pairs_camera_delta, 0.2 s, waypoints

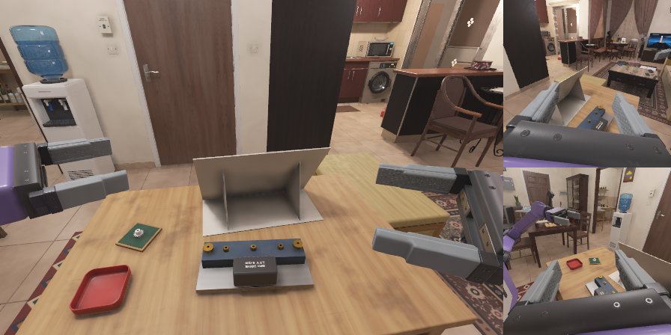R 151 41 254, -90 -13 41, 40 -64 66, 87. L -207 -6 332, 77 -23 59, 61 53 -59, 86. Base. Camera 568, 0 -86 -50

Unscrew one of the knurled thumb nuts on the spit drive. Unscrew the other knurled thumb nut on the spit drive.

R: position x=-5 y=+9 z=+39 rotation rx=-19.2 ry=+3.8 rz=+0.1 grip=-2 | L: position x=+13 y=+19 z=+35 rotation rx=+2.8 ry=-6.5 rz=+17.1 grip=-2 | base forward=+0 left=+0 turn_left=+0.0
